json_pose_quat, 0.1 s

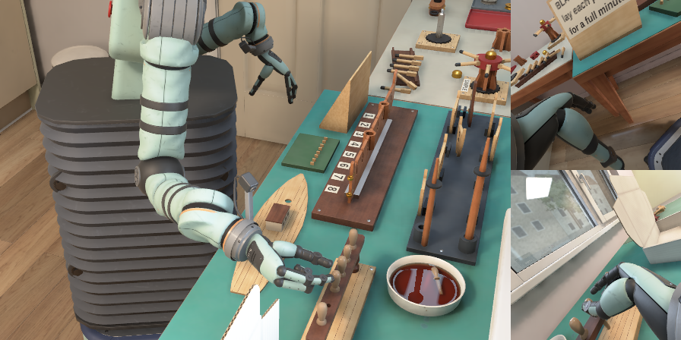R 275 -673 116, 98 -10 -18, -11 -99 -3, 8, tips 13 25 105, 13 54 105, 6 37 62. L 292 143 -20, -23 -13 -96, -97 9 22, 81, tips 13 10 103, 18 -89 104, 3 -90 105. Base. Camera 116 -1398 764, 7 84 -54, 100 -9 -1
{"right": {"position": [0.275, -0.673, 0.116], "rotation": [0.023, 0.768, -0.053, 0.638], "gripper": 0.008, "thumb": [0.013, 0.025, 0.105], "index": [0.013, 0.054, 0.105], "middle": [0.006, 0.037, 0.062]}, "left": {"position": [0.292, 0.143, -0.020], "rotation": [0.133, 0.674, -0.726, -0.031], "gripper": 0.081, "thumb": [0.013, 0.010, 0.103], "index": [0.018, -0.089, 0.104], "middle": [0.003, -0.090, 0.105]}, "base": [0.000, 0.000, 0.000]}

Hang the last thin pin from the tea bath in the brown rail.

{"right": {"position": [0.279, -0.669, 0.132], "rotation": [0.025, 0.786, -0.018, 0.617], "gripper": 0.005, "thumb": [0.013, 0.026, 0.105], "index": [0.013, 0.052, 0.105]}, "left": {"rotation": [0.133, 0.674, -0.726, -0.030]}}
